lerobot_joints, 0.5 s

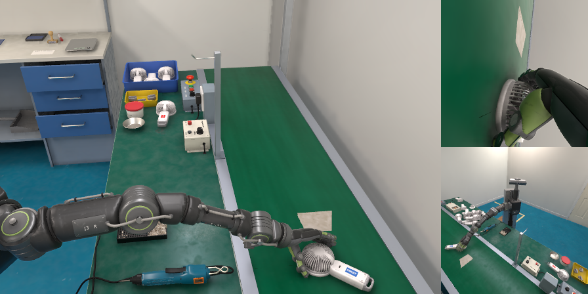R joints 108 50 -28 36 31 -8 -72, 450 -749 14, -15 -68 -72, 95 -29 8, 83, tips 15 -9 109, 25 109 104, 7 111 108, -11 111 105, -31 105 85. Torso joints 615. Camera -324 -798 856, 77 33 -55, 40 -92 0
{"j1.pos": 107.8, "j2.pos": 49.9, "j3.pos": -28.0, "j4.pos": 35.9, "j5.pos": 31.0, "j6.pos": -8.3, "j7.pos": -71.5, "grip.pos": 100, "thumb_x.pos": 14.9, "thumb_y.pos": -8.5, "thumb_z.pos": 108.8, "index_x.pos": 25.0, "index_y.pos": 109.4, "index_z.pos": 103.9, "middle_x.pos": 6.6, "middle_y.pos": 111.1, "middle_z.pos": 108.5, "ring_x.pos": -11.4, "ring_y.pos": 110.7, "ring_z.pos": 104.7, "little_x.pos": -31.3, "little_y.pos": 105.1, "little_z.pos": 85.4, "t1.pos": 614.9}

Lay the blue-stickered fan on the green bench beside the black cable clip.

{"j1.pos": 107.7, "j2.pos": 50.0, "j3.pos": -27.9, "j4.pos": 35.6, "j5.pos": 30.8, "j6.pos": -8.6, "j7.pos": -71.3, "grip.pos": 84, "thumb_x.pos": 16.6, "thumb_y.pos": 28.4, "thumb_z.pos": 109.9, "index_x.pos": 24.0, "index_y.pos": 92.8, "index_z.pos": 109.2, "middle_x.pos": 6.6, "middle_y.pos": 102.8, "middle_z.pos": 111.1, "ring_x.pos": -11.4, "ring_y.pos": 107.5, "ring_z.pos": 106.7, "little_x.pos": -30.7, "little_y.pos": 102.8, "little_z.pos": 87.4, "t1.pos": 614.8}
